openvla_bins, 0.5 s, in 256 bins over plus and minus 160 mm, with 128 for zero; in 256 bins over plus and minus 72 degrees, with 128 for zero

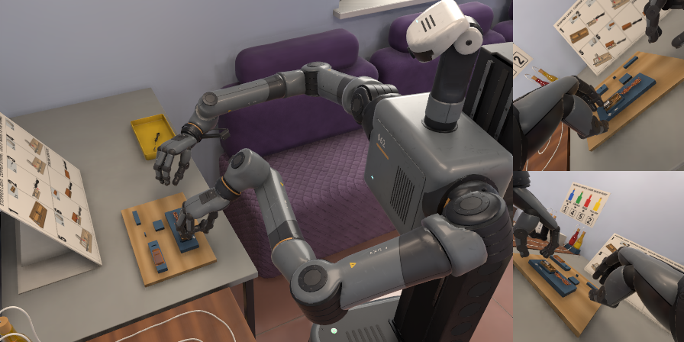R -235 24 1230, -22 97 6, -56 -7 -83, 20, tips 17 28 124, 25 65 124, 6 65 124, -13 40 67. L -149 146 1120, -14 81 57, 94 -8 34, 29, tips 17 -24 123, 26 -70 125, 6 -69 125, -13 -40 67. Base. Camera 866, -2 -78 -62

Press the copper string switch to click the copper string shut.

128 128 128 128 128 128 54 128 128 128 128 128 128 128 128 128 128 128 128 128 133 132 127 128 128 75 128 128 128 128 128 128 128 128 128 128 128 128 128 128 128
